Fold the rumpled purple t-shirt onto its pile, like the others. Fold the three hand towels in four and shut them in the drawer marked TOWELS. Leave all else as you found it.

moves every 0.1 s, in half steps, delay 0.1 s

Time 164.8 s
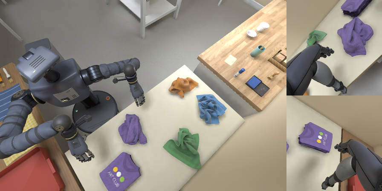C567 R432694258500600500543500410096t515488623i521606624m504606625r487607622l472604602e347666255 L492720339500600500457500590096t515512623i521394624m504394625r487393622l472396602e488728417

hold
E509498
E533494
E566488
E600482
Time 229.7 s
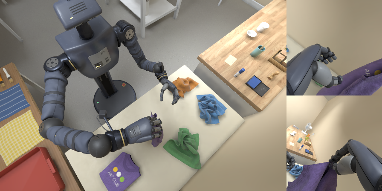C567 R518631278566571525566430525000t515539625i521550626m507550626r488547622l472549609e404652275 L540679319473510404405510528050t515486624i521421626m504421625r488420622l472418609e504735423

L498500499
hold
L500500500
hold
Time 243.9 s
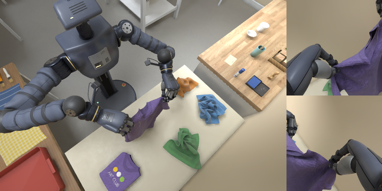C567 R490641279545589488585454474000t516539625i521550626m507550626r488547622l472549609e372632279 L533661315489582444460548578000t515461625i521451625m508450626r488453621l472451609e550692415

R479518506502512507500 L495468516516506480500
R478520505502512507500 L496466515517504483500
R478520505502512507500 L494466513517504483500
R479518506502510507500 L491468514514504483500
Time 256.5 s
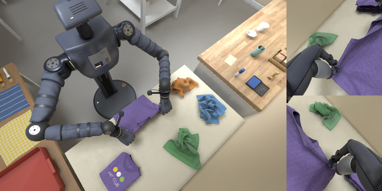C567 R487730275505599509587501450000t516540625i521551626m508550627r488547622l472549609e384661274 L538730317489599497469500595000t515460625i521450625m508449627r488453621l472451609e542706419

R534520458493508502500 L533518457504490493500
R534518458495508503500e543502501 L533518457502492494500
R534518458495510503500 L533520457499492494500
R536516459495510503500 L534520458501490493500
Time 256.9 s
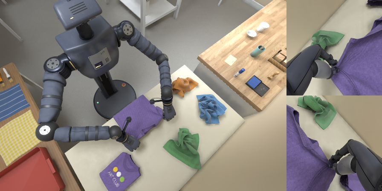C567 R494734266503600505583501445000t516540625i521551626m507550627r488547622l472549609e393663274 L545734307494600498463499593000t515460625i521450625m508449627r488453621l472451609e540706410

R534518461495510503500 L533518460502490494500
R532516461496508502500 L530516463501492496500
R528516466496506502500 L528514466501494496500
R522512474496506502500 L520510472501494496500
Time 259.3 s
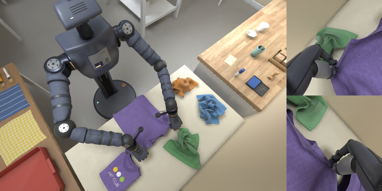C567 R506742251500600500577500436000t516540625i521551626m507550627r488547622l472549609e411669277 L557742293500600500453500588000t515460625i521450625m508449627r488453621l472451609e536703394

R514522483498504499500e521514509 L517520485500498500500
R514520483 L517520485
R513520485 L514522486500498500500
R513518485 L514518486
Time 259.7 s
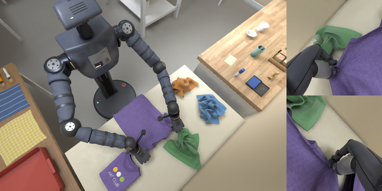C567 R509747248500600500576500434000t516540625i521551626m507550627r488547622l472549609e416672280 L561747290500600500452499587000t515460625i521450625m508449627r488453621l472451609e534703390

R509516486 L513516490
R506514492 L509512492
R505508494 L504508495
L501502498
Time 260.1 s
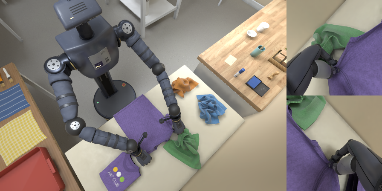C567 R511751245500600500575500434000t516540625i521551626m507550627r488547622l472549609e420675282 L564751288499600500451500587000t515460625i521450625m508449627r488453621l472451609e532702387

hold
hold
hold
Rt503532484i498481491m497490494r500502500l500502501 Lt505466483i498518492m497511494r500498501l500498500
Rt501513494i499499499m497502498r500507500l498509502 Lt502486493i499502498m496499497r499488502l498491501
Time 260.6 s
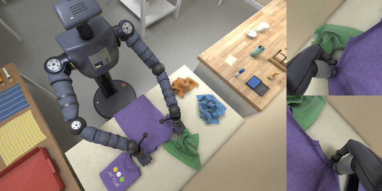C567 R512751245500600500576499434000t516540625i521551626m507550627r488547622l472549609e420675282 L564751287500600500451500587000t515460625i521450625m508449627r488453621l472451609e532701386

Rt500490499i500513500m498515499r499524502l499518501 Lt501509499i500484500m496484499r499476502l499479501
Rt500481500i500518500m500520500r499526501l500520500 Lt501518500i501478500m498479499r500483500l500478500
Rt500477501i500519499m500516500r500517500l501513499 Lt501521500i500478498m499482499r501491499l502486499
Rt499487501i500512499m500510500r501505498l501508499 Lt500513500i500488499m500491500r501494499l502493499
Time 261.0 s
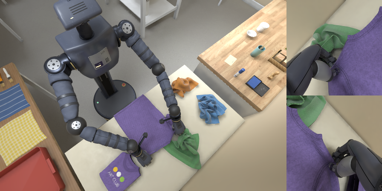C567 R512751245500600500575499434023t516528624i521565626m504566625r487571623l471569610e420675282 L564751287500600500451500587023t515472624i521434626m504432625r487433623l471430610e532701386

Rt500496501i500504500l501505499 Lt500504500i500497500r500495499
Rt500501500m500502500 Lm500500501
Ri500499500 Ll500499500
Lt500499500
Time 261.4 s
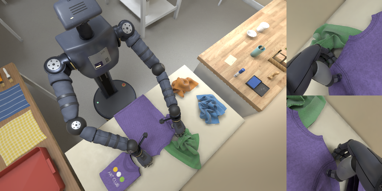C567 R512751245500600500575499434036t515521624i521573626m504572625r488573622l472575609e420675282 L564751287500600500451500587037t515479624i521427625m504428626r487428621l473425609e532701386

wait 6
R501494498 L501494498
R504482493502500501500 L507482495
R503468490502498501500 L511468493498502499500
R500456490500496500500 L511456496498504499500
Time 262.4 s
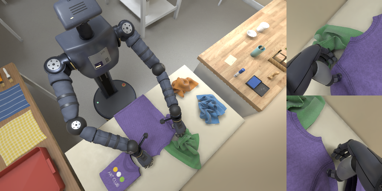C567 R512748244500600500576500435036t515521624i521572625m504572625r488573622l472575609e421674282 L565749287500600500451500587036t515479624i521427625m504428626r487427621l473425609e532701386

R495450491500492500500 L509448502500508500500
R489448494500488500500 L506446508500512500500
R484448495500488500500 L509448515500512500500
R478450498500488500500e466470485 L506450521500512500500
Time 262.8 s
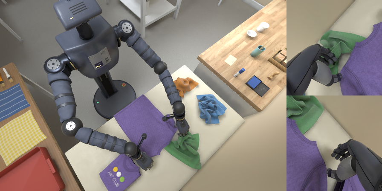C567 R511738242500600500580500440036t515521624i521572625m504572625r488573622l472575609e418670280 L567738287500600500457501590036t515479624i521427625m504428626r487427621l473425609e535697386

R477454499500488500500e465470487 L505454525500512500500
R475462503502488501500e465478489 L503460525500512500500
R476470504502492501500e472484490 L502470523500510500500
R480478502501494498500 L500478518500506500500
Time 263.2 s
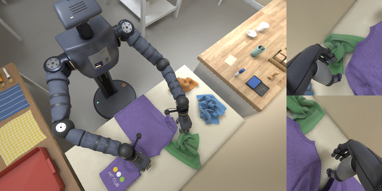C567 R506728242500600500585500447036t515521624i521572625m504572625r488573622l472575609e411664277 L568728292501600499465501594036t515479624i521427625m504428626r487427621l473425609e540695391

R489488501 L500488513
R496492502 L501494506
hold
hold
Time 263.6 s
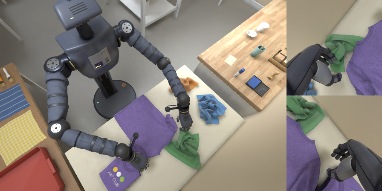C567 R504726242500600500586500449036t515521624i521572625m504572625r488573622l472575609e407662276 L568726295501600499467501594036t515479624i521427625m504428626r487427621l473425609e541695394

hold
R496502505499498502500t500502500i500499500m500499500r500498500l500498500 L478500508500508500500t500499500m500501500r500504500l500504500
R492504506499496502500t500509498i500495499m500497499 L456500519500516500500t501490498i500505499m500504499
R488504511500494500500t500503500i500498500m500499500 L436500528502522501500t500497500i500503500m500504500l500502500
R486504514500492500500t500509498i500495499m500497499 L425498532502526501500t500493499i500504499m500503499l500501500e506514536
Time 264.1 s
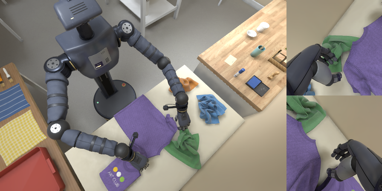C567 R503726243500600500586500450032t515524624i521571625m504571625r488571622l472574609e406662275 L563726296500600499472501596032t515476624i521429625m504429625r487430621l473428609e542696396

R486504514500490500500t500496501i500501500m500500501 L416500530500528500500t501482495i500510498m500506498
R484506513500492500500 L418502528500530500500t500498500i500501500m500501500
R486506514500492500500i500503501 L416502527502530501500t499507502i500498501m500498501
R486506511500492500500 L416502524502530501500t499512503
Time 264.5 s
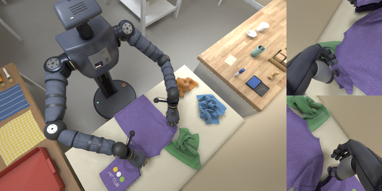C567 R500727246500600500589500455029t515525624i521569625m504570626r488571622l472573609e402663275 L546726303501600500493501600012t516463621i521436624m504435624r487431621l473429609e542700404

R487506513500492500500 L414502523500530503500
R486508511500492500500 L415504521502530501500
R487508510500492500500 L415502518502530501500
R488508511500490500500 L413502514502530501500
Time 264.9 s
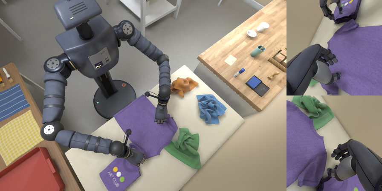C567 R497729249500600500592500461032t515523624i521571626m504571626r488571622l472573609e398664274 L528727308500600500515500599028t515474624i521432625m504432625r487431621l473429609e541703406

R488508511500490500500 L412506513500528500500
R487508510502492501500 L413508512499524502500
R488508511502494501500 L413510509500524503500
R488510511500494500500 L414512507502524501500
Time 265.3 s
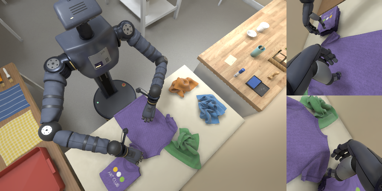C567 R494731251500600500594500467032t515523624i521571626m504571626r488571622l472573609e395665274 L509728311500600500535500594028t515475624i521432625m504431625r487431621l473429609e539706405

R488510508500492500500 L414516504500522500500
R488510508500492500500 L413518502500522500500
R490510510500492500500 L415518500500522500500
R491512508500492500500 L415520500500522500500
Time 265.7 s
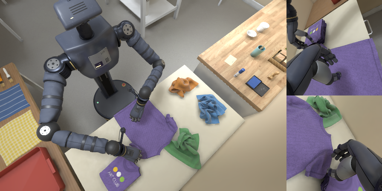C567 R491733253499600500596501473032t515523624i521571626m504571626r488571622l472573609e392666274 L488732312500600501553499585028t515475624i521432625m504431625r487431621l473429609e532710398

R491512508500492500500 L416524498499522502500
R491512508500494500500 L419524495499522502500
R492510506500494500500 L423522494500522500500
R493508505500494500500 L431520493500518500500
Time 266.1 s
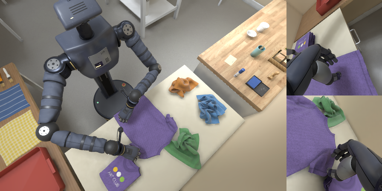C567 R490736255499600500598501478032t515523624i521571626m504571626r488571622l472573609e390667274 L470737311500600500566500575028t515475624i521432625m504431625r487431621l473429609e525713391

R495508503500496500500e494496501 L448518494500514500500
R496506505500496500500 L464512497499510502500
L481504498
L494502501
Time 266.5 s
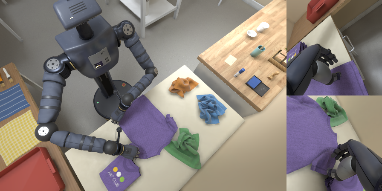C567 R488737255500600500598500481032t515523624i521571626m504571626r488571622l472573609e390667274 L460740310500600500573500569028t515475624i521432625m504431625r487431621l473429609e521714388

R500500500
hold
L500500500
R496506502 L498504499
R495514503 L498510496
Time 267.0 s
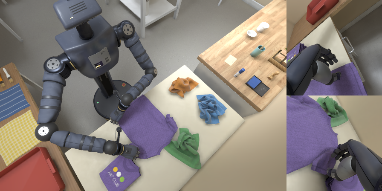C567 R488738256500600500598500482032t515523624i521571626m504571626r488571622l472573609e390667274 L459740310500600500573500568028t515475624i521432625m504431625r487431621l473429609e520714388

R492520504500498500500 L498514496
R489524504 L495518496501500498500
R490526502501498498500 L495520496
R493526502501498498500 L497520497
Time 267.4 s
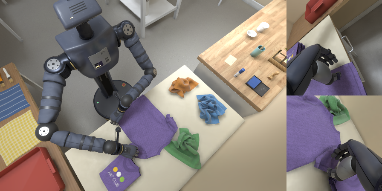C567 R487742256500600500598500483032t515523624i521571626m504571626r488571622l472573609e389669274 L458744309500600501573499568028t515475624i521432625m504431625r487431621l473429609e519715388

R494528501500498500500 L498522499
R499526502500498500500 L500522500
R499526502 L500522500
R498522499 L500520500
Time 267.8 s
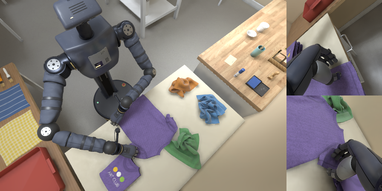C567 R486748257500600500599500484032t515523624i521571626m504571626r488571622l472573609e388672275 L458749309500600501573500568028t515475624i521432625m504431625r487431621l473429609e518716389

R498518499 L500516500
R500512500 L500510500
R502506501 L500506500
hold
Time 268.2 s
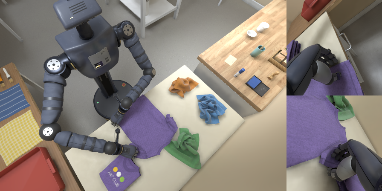C567 R485752256500600500599500484032t515523624i521571626m504571626r488571622l472573609e389675275 L458752309500600501573499568028t515475624i521432625m504431625r487431621l473429609e518717390

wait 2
R500500500 L500500500
R500502500 L500502500
R500504500 L502504501
R500506500 L502506501
R499506502 L500506500
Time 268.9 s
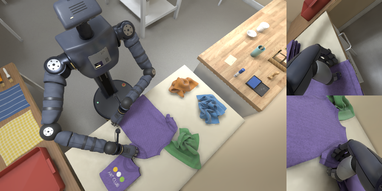C567 R486752256500600500599500484032t515523624i521571626m504570626r488571622l472573609e389675276 L458752309500600501573500568028t515475624i521432625m504431625r487431621l473429609e517718390

R499506502 L500504500
R499508502 L500504500
L500506500
Rm500501500
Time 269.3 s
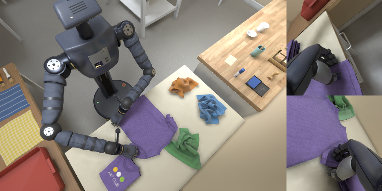C567 R486753257501600500599499484032t515523624i521570625m504570625r488571622l472573609e389675276 L458753309500600500573499568028t515475624i521432625m504431625r487431621l473429609e517718390

hold
R498508499
Ri501500500
hold
Lt501500501
hold
Rt500505500i500495500m500496500r500495500l500494500 Lt501495500i500504500m500505500r500505500l500505500
R499508502 Lt501494500
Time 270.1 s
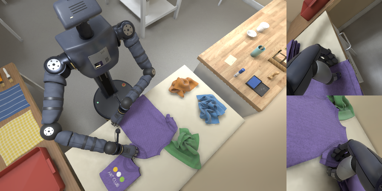C567 R486753256501600500599499484032t515523624i521570625m504570625r488570622l472573609e389676276 L458753309501600500573499568028t515475625i521432625m504432625r487431621l473429609e517718390

Ri500495500m500496500r500495500l500495500 Lt500494500i500504500m500505500r500505500l500505500
Rt500504500i500495500m500496500r500495500l500495500 Lt500495500i500504500m500505500r500505500l500506500
Rt500504500i500495500m500496501r500495500l500495500 Lt500494500i500504500m500505500r500505500
Rt500504500i500495500m500496501r500495500l500495500 Lt501494500i500504500m500505500r500505500l500506500
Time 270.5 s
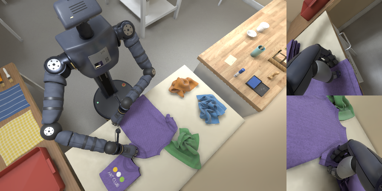C567 R486753257501600500599499484020t515529624i521564625m504564625r488563622l472566609e390676276 L458753309501600500573499568016t514470625i521438625m504439625r487439622l472437609e517718390

Rt500504500i500495500m500496500r500495500l500495500 Lt501493499i500504500m500506499r500505500l500506500
Rt499504500i500495500m500495500r500495500l500495500 L501506498t501493499i500504500m500506500r500505500l500506500
Rt499504500i500495500m500495500r500495500l501500500 Lt500493499i500505500m500505500r500505500l500506500
R496510499t500504500i500495500m500496500r500495500l500502500 L500504500t500495500i500505500m500505500r500505500l500506500
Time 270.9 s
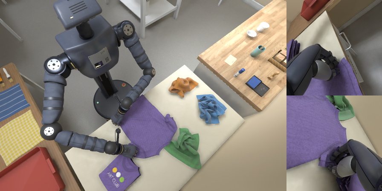C567 R486753257501600500599499484009t515534624i521557625m504558625r488557622l472560609e390676276 L458753309500600500573499568004t515463624i521443625m504445625r487445622l472444610e517718390

Rt500505500i500495500m500496500r500495500 Lt500496500i500505500m500506500r500505500l501506500
Rt500505500i500495500m500496500r500494500 L500506500t500495500i500505500m500506500r500505500
Rt500505500i500494499m500496500r500494499 Lt501493499i500506499m500506499r500504500
Rt500507499i500493498m500495500r500495499 Lt501497499i500507498
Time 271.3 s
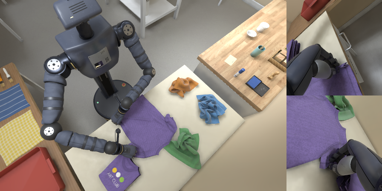C567 R486753256501600500599499484001t515537625i522553626m504554625r487551622l472562609e390676276 L458753309500600500573500568000t514461625i521447626m503449627r487451622l473451610e517718390

Rt500508499i499497499m500495500 Lt502483494i499509497m501507497
R497508500t500504499m500495500r500498500 Lt504469486i498516493m502510494
Rt501518494i498491497m501496498l501499500 Lt506460479i497521490m502513493
Rt503531486i498483493m501493496 Lt505461479
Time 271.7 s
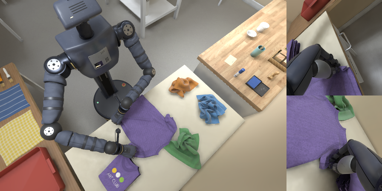C567 R486753257501600500599499484000t515537626i521552626m504550626r487548622l472562609e390676276 L458753309500600500573500568000t515460625i525450626m504450627r487453622l473451610e517718390

Rt505541478i498477489m501491494l501498500 L500508500
hold
R497508500m501490495
Rl500498500
hold
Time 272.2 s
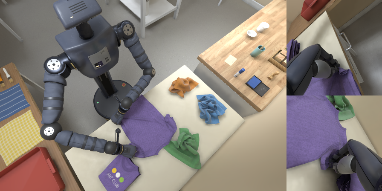C567 R486753257500600500599500484000t514540625i522551626m504551625r487547622l472560609e390676276 L458753309500600500573500568000t513459625i522449626m504451626r487453622l473451610e517718390

R498510499
Rl501498499
R497508500
hold
hold
hold
L503506500
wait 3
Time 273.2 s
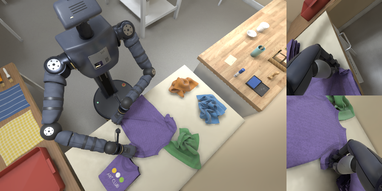C567 R486753257501600500599499484000t515540625i522551626m505551625r487547622l473557608e390676276 L458753309500600500573500568000t513459625i522449626m504450626r487453622l473451610e517718390

hold
R500502500502498501500 L503504500
R503494503502496501500 L503498500499500502500
R507484504 L504492501497500503500
R511474506500496500500 L505488504497500503500
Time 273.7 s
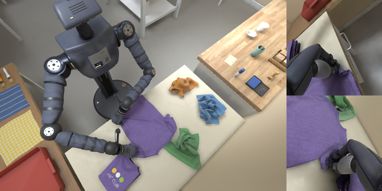C567 R486752257500600501599500486000t515540625i522551626m506551625r487547622l473557608e390676276 L458752309500600500573501568000t513458624i522449626m504450627r487453622l473451610e518718390

R512470507500494500500 L503484505497500503500
R514470509499494502500 L505482507497500503500
R515474510500494500500 L508484506497500503500
R517476511500492500500 L509486505496500505500
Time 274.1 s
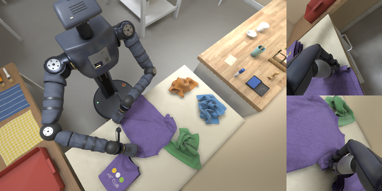C567 R489746258499600500599501490000t515540625i522551626m506551625r487547622l473557608e391673275 L459749310497600498573503568000t513456624i522449626m504450627r487453622l473451610e519718392

R518478512500490500500 L509486508495500506500
R519480515500488500500 L511488509494500508500
R520484516500486500500 L512488510491500508500
R520484516500486500500 L514490511491500508500
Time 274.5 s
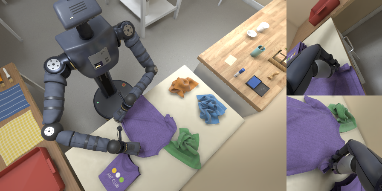C567 R493741261500600500600500498000t515540625i522551626m506551625r487547622l473557608e393672275 L461746311492600493573510568000t513456624i522449626m504450627r487453622l473451610e521718395

R521486515500488500500 L515490513494500508500
R524488517500488500500 L517492514494500508500
R523490519500488500500 L517492514494500508500
R523490519500488500500 L517494514494500508500
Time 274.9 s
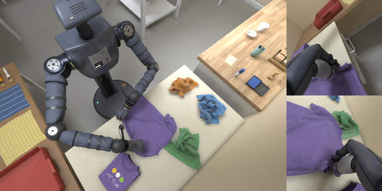C567 R498738265500600500600500508000t515540625i522551626m506551625r487547622l473557608e399672276 L465744314486598487572519567000t513456624i522449626m504450627r487453622l473451610e525719403

R520492516500490500500e522496502 L515494513494500508500
R519494515500492500500e519496502 L513496513495500506500
R514496511500494500500e517496501 L511498512496500505500
R511498509500494500500 L508498506497500503500
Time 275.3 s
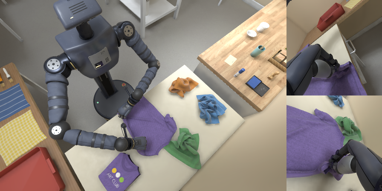C567 R502737268499600500599501514000t515540625i522551626m506551625r487547622l473557608e402672276 L467743316482597484571524566000t513456624i522449626m504450627r487453622l473451610e527719408

hold
L502500501
hold
hold
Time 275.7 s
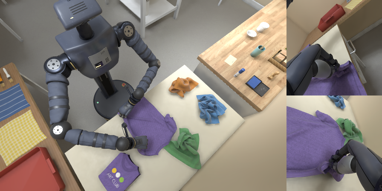C567 R503737269499600500599501516000t515540625i522551626m506551625r487547622l473557608e404672276 L468743317481597483570525566000t513456624i522449626m504450627r487453622l473451610e528719410

hold
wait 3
R506500505500498500500 L503500503496500502500
R512500510500494500500 L508500506493500505500
R519500515500492500500 L511502512494500508500
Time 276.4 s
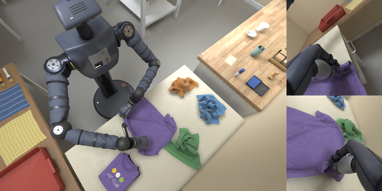C567 R504737270499600500598501517000t515540625i522551626m506551625r487547622l473557608e404672276 L469742317480596481570527566000t513456624i522449626m504450627r487453622l473451610e528719410

R522502518501492498500 L513502513492500509500
R523502519501490498500 L513502513491500508500
R523504516500490500500 L514504511490500510500
R523504516500488500500 L514504511491500511500
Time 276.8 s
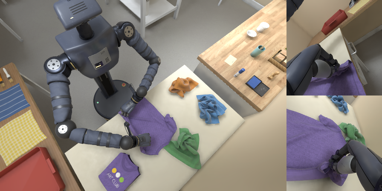C567 R508737273500600501597500524000t515540625i522551626m506551625r487547622l473557608e408673278 L471743319474593475568536564000t513456624i522449626m504450627r487453622l473451610e529720417

R522506518500488500500 L513506513491500511500
R522508518498488499500 L514504511490500510500
R522508518498488499500 L514506511490500510500
R520512514500488500500 L512508510491500511500
